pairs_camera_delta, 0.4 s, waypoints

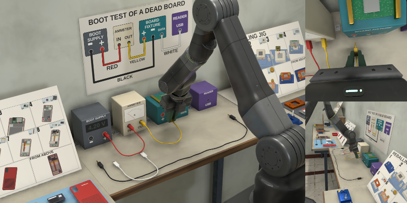R 73 64 1804, -14 69 71, 87 -25 42, 11. Camera 968, -3 -88 -47

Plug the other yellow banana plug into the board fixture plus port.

position x=-9 y=-1 z=+13 rotation rx=+0.0 ry=-1.4 rz=-0.7 grip=-11
